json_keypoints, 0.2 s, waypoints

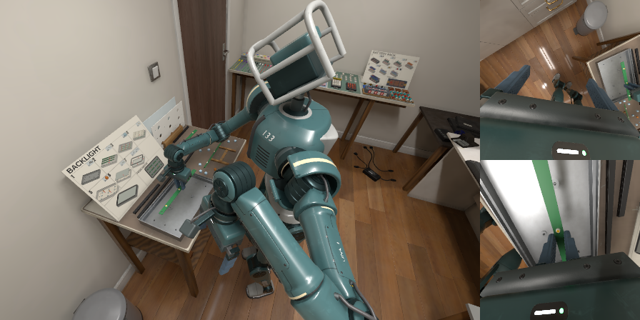R 442 -114 77, 0 -1 -100, 87 -49 1, 17. L 303 330 385, 22 10 -97, 38 -92 0, 110. Base. Camera 297 562 884, -13 -71 -69, -99 13 5
{"right": {"points": [441.9, -113.4, 196.9, 426.0, -105.1, 76.8, 458.4, -123.4, 77.0]}, "left": {"points": [276.7, 319.1, 501.9, 327.8, 270.5, 385.0, 277.8, 390.5, 385.6]}, "base": [0.0, 0.0, 0.000]}

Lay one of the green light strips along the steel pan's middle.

{"right": {"points": [439.3, -89.3, 183.7, 425.1, -81.4, 63.7, 454.4, -98.0, 63.8]}, "left": {"points": [276.3, 318.7, 502.0, 327.5, 270.2, 385.1, 277.5, 390.2, 385.7]}, "base": [0.3, -0.2, 0.000]}
